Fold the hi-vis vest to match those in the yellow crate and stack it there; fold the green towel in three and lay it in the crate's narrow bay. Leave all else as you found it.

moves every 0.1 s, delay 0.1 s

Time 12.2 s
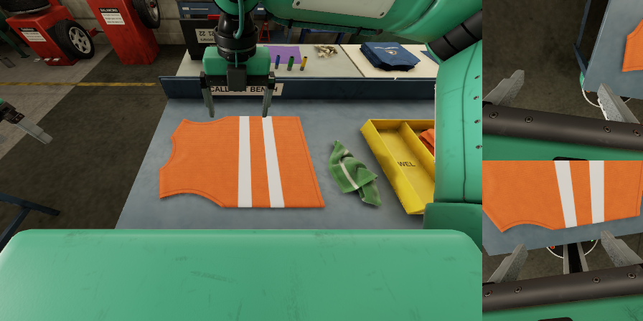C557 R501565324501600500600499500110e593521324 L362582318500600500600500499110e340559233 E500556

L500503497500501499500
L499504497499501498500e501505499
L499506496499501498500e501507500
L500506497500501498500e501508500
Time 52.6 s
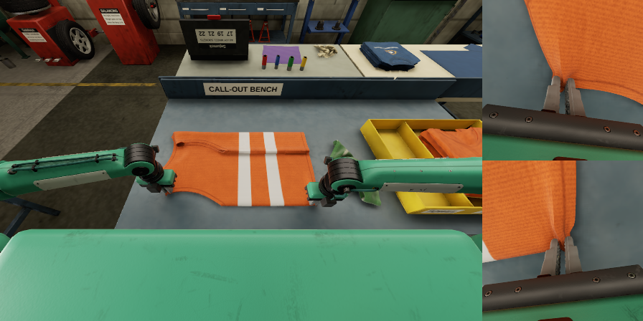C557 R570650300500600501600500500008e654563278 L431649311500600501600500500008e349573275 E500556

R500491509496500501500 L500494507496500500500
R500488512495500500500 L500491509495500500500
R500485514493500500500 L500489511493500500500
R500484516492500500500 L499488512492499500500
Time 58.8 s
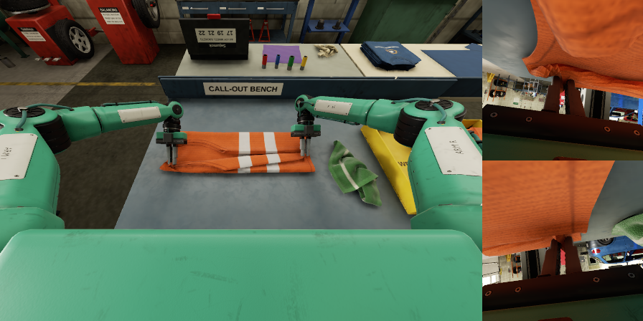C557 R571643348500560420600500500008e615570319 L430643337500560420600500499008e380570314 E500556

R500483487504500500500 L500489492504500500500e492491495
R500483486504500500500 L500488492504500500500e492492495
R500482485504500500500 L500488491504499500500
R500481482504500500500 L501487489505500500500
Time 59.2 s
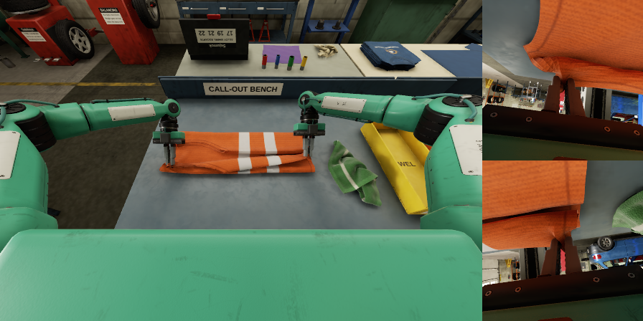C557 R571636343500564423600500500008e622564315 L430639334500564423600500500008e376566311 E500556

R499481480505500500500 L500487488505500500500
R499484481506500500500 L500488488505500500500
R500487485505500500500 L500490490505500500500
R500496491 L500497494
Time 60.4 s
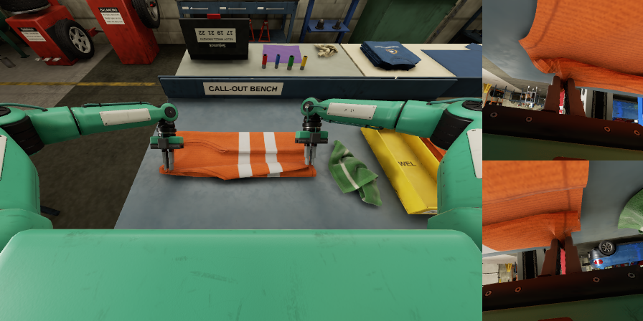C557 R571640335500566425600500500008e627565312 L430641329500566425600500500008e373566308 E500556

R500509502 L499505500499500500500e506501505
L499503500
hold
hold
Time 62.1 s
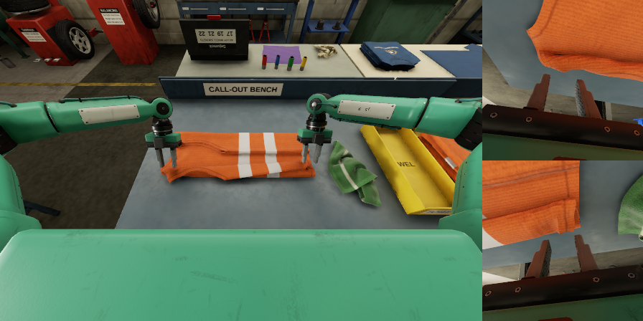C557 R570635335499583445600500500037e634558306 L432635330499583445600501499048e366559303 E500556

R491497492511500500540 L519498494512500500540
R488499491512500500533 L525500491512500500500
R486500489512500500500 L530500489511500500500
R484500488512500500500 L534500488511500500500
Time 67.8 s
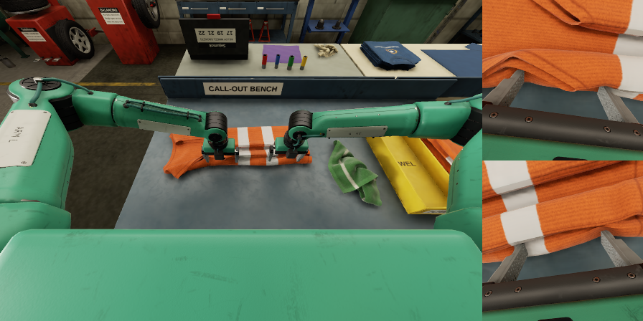C557 R547643344500599510600500500109e630558309 L482643342500599510600500500107e395559324 E500556

R501482493500500500460 L497482493499500500460
R503486493499500500500 L494487491498500500500
R505488493498500500500 L489489491498500500500
R508489493497500500500 L484489490498500500500
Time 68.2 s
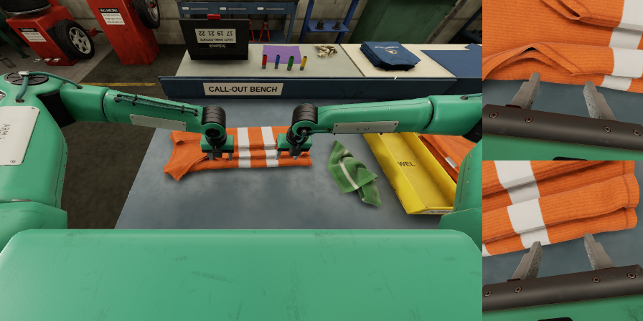C557 R548636342500600510600500500060e632554308 L481636340500600509600500500060e393556323 E500556

R511490493497500500500 L479490490498500500500
R513491493 L475492489497500500500
R516492493498500499500 L470493489e473493482
R519493492498500499500 L466494488498500500500
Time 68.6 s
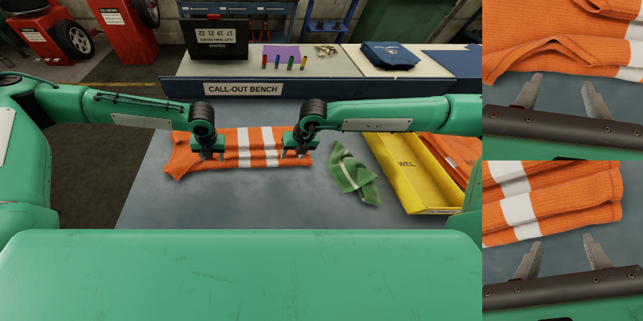C557 R553632339500600506600500500060e636552304 L473632336500600506600500500060e384554318 E500556

R522494493498500500500 L461494488497499500500
R523496493498500500500 L458496487497500500500
R523497493497500500500 L457497487498500500500
R522498494 L460498488498500500500
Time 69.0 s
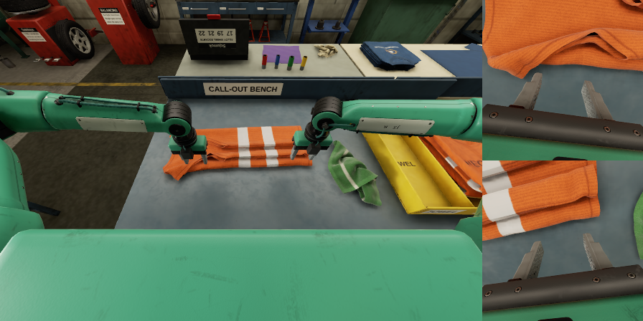C557 R562630337500600503600500500060e643552296 L457630331501600503600499500060e370552307 E500556

R518498495499500500500 L467499491e477498473
R514499496499500500500 L476499493
L487499497499500501500
R503500499
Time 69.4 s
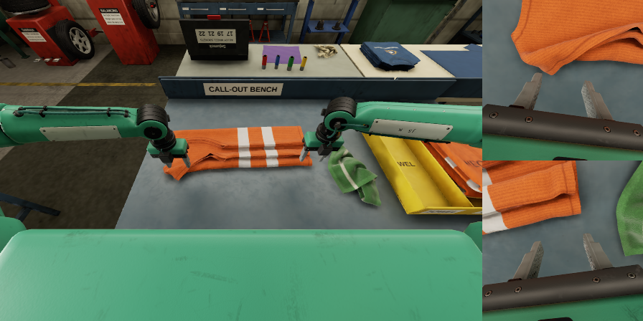C557 R569630335500600501600500500060e648552290 L444630328501600501600499500060e359552295 E500556

hold
hold
R498499499500500500540 L503499499501500500540
R495499500 L507499500
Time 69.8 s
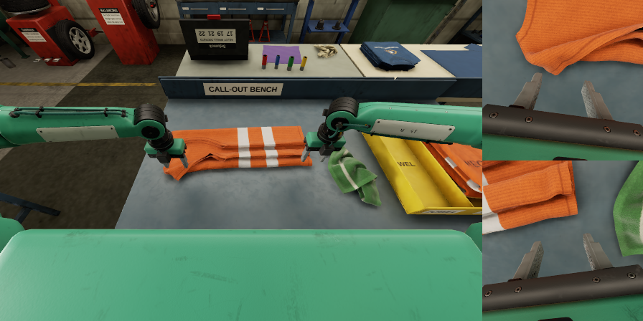C557 R570630335500600500600500500060e648552289 L442630327500600500600500500060e359552294 E500556

R493499501501499500500 L511499502501499500500
R492499501 L514500503
R491500501501500500500 L516500503501499500500
R490500501502500500500 L518499503
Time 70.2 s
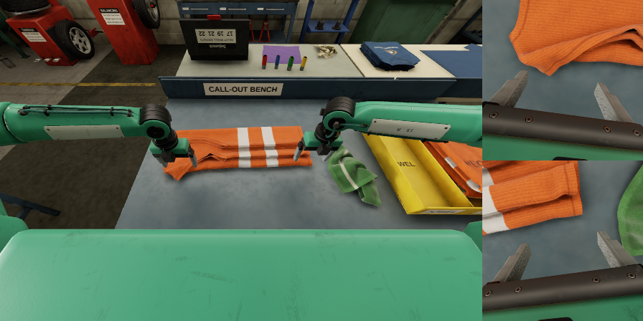C557 R568630335500600501600500501100e647552291 L446630328500600501600500501100e362552298 E500556

R490500501502499500500 L519499504502499500500
R490500501e492496510 L519500504
R490500501501499499500e492496510 L518500503502500500500e514498516
R490500502502499499500 L517500503502500499500e515496514
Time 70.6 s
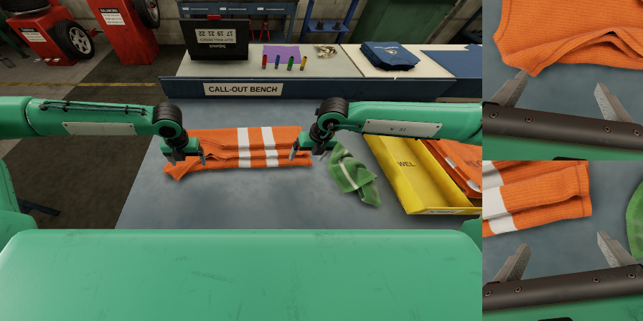C557 R563630336500600503600500501100e644551295 L454630330500600503600500502100e368553305 E500556

R491500502502499500500 L517500504502499499500e514499513
R491501501 L518501503
R490500501501499500500 L518501503501499500500
R490500502502499500500 L517500504502499500500
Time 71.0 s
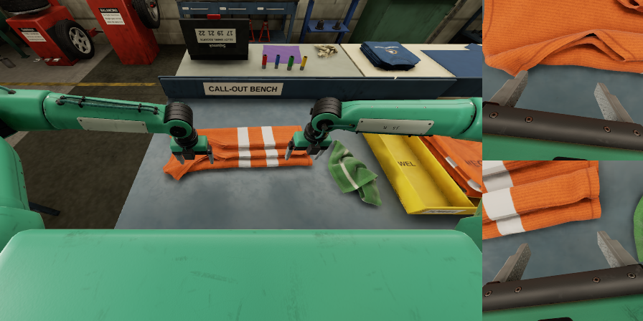C557 R560630337500600505600500503100e641551298 L462630332501600505600499503100e374552310 E500556

R491501502 L517501504
R491501501502500500500 L517501503502500500500
R491501501 L517501503
R491501502501499500500 L516501503502499500500
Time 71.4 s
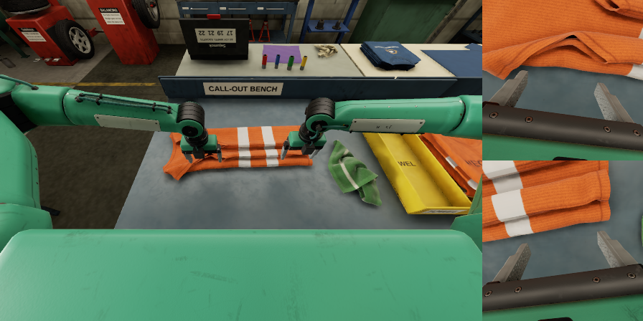C557 R556631338501600507600499503100e638552301 L469631334500600507600500504100e381553315 E500556

R491502502501499500500 L516501503
R491502502502499500500 L516502503502499500500
R491502502 L516502504e516501510
R491502502501499500500 L516502504e518501510
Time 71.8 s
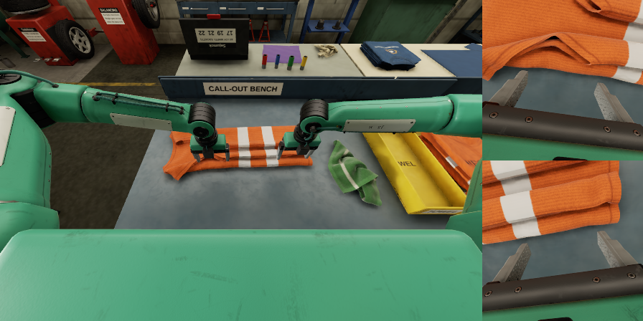C557 R552632339500600509600499505100e636552304 L476632335500600509600500505100e387554320 E500556

R491503502501500500500 L517503503501500500500e518501510
R491504501 L518505503
R491506501 L518506503
R491508502 L517508503
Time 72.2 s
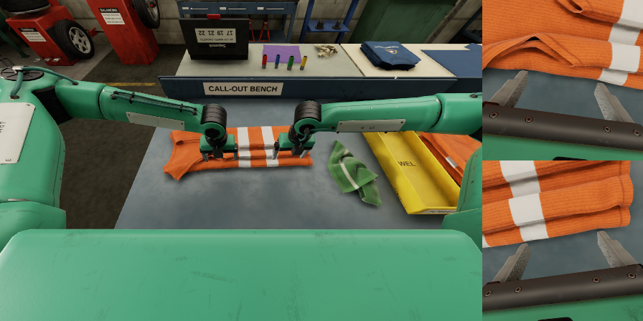C557 R548634341500599510600499505100e632553307 L483634337500599510600500505100e395554324 E500556

R493510502 L513510503
R495511502 L509511503
R497515501e494505506 L505514502
R498517501 L502517502
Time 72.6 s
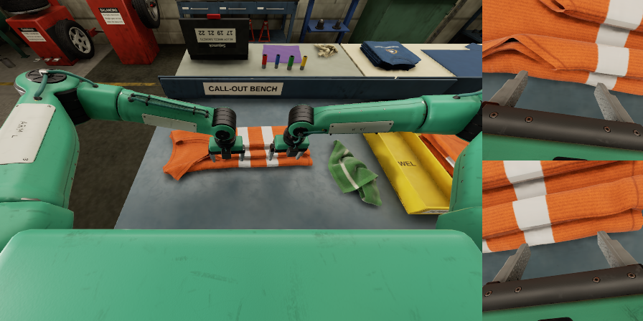C557 R545638342500599510600499505100e630555310 L489638339500599510600500505100e401557327 E500556

R499513505 L500513505
R499507511 L499507510
R498503515 L499503514
R498501517 L499502517
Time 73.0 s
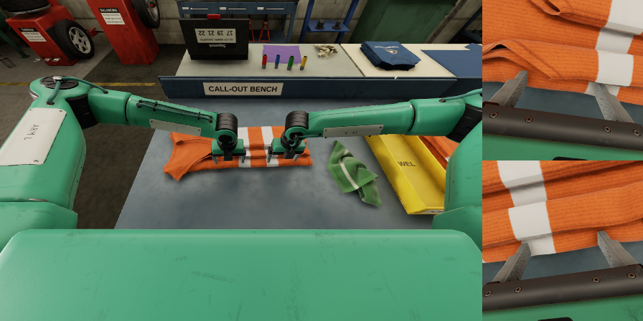C557 R545644344500599510600499505100e627558312 L490644342500599510600500505100e402561327 E500556

R499500516 L499501517
R499500514 L499500514e502498501
R499500511 L499499511
R499500508 L499499508
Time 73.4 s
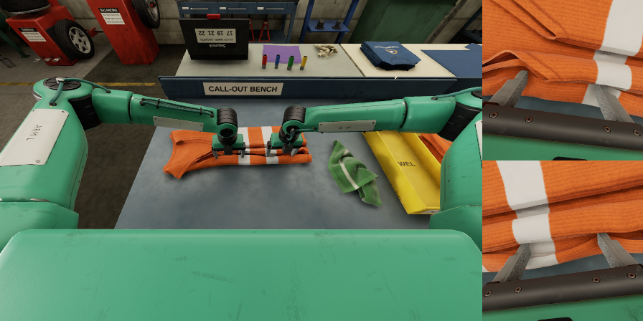C557 R545645351501600510600499505100e625558313 L490645349500599510600500505100e403561327 E500556

hold
hold
hold
hold
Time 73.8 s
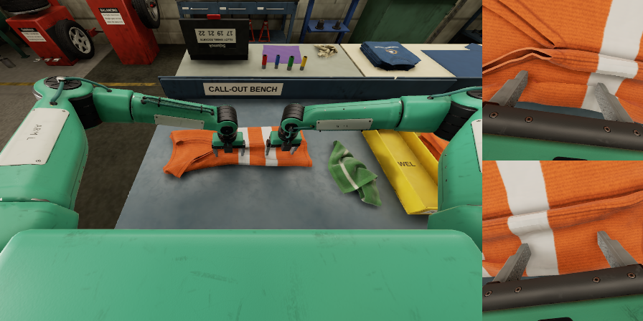C557 R544645354500599510600499505100e624559314 L489645351500599510600500505100e403561328 E500556

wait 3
R500500499 L499501499
R500502498 L499502498
R500502496 L499502496
R500500495 L500501494
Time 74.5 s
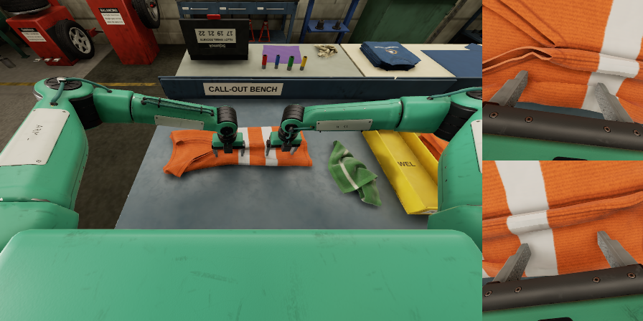C557 R544646353500599510600499505100e624559314 L489645351500599510600500505100e403562328 E500556

R500499494 L500500492
R500499494 L500500491
R500499493 L499500491
R500499493 L499500491
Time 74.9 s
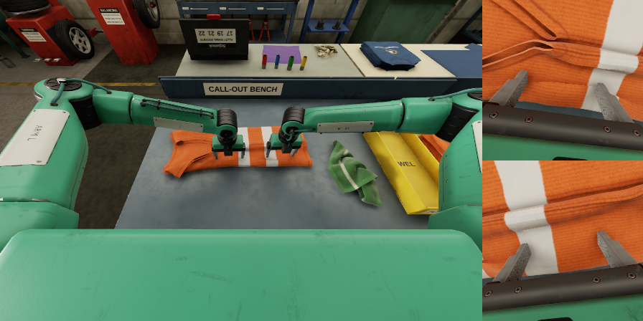C557 R545646351500599510600499505100e625559314 L490646348500599511600500505100e403562327 E500556

R500499493 L500499490
R500499492 L500499489
R500499492 L500500489
R500499493 L500500490
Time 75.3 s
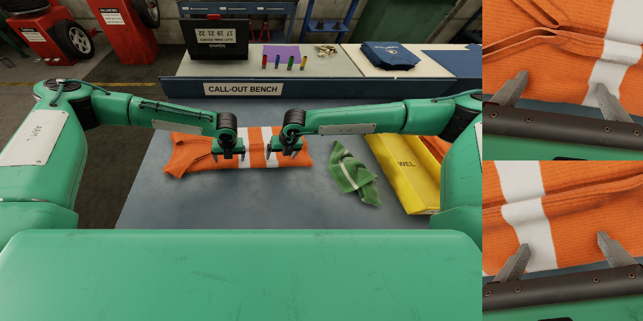C557 R545646348500599510600499505100e626559313 L490646344500599511600499505100e402562327 E500556

R500499494 L501500492
R499500495 L501500493
hold
hold
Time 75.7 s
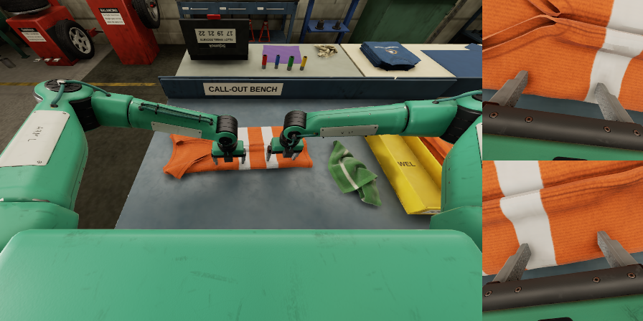C557 R545646347500599510600499505100e627559312 L490646341500599510600500505100e402563327 E500556

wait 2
L499499499
R500498499 L499498499
R500492499 L499493499
R500486499501500501490 L499488499500500500490e498491500
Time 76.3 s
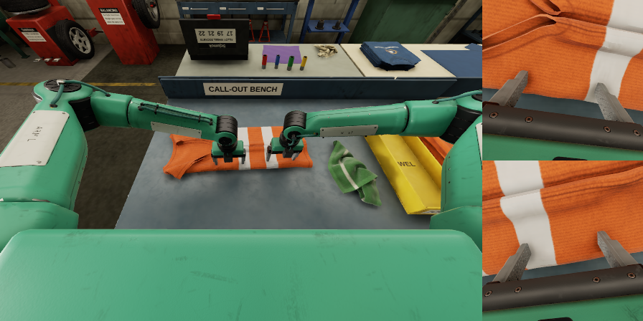C557 R545646346500599510600499505100e627559312 L490645341500599510600499505100e402563327 E500556

R499481499501500501490 L498482499500500499490e496488499
R500480498500500500476 L497480498501499500460
R500483498 L493484497501498500460
R500487498499500500500 L488489496501496499464
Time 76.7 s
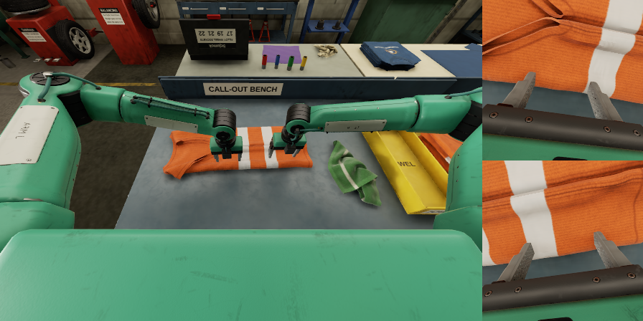C557 R545638346500599511600500505080e628556311 L489638340500599511600499506067e400558327 E500556

R500490497 L480492494501495499500
R499491495499500500500 L474493492501495500500
R499493494499500500500 L469493491501495500500
R500494494498500500500 L466494490501495499500e469495481
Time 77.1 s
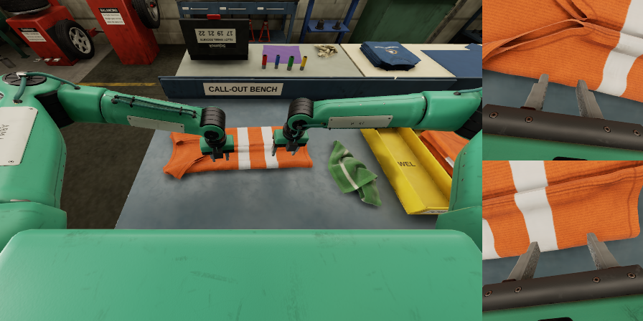C557 R545634345499600509600500505070e629554310 L480635338500599512599498513042e393556323 E500556

R500494494e499495500 L463495489501495499500e467494479
R500494494 L463496488502495499500
R500495493499500500500 L462497487501495500500
R500496492 L462499486501495500500
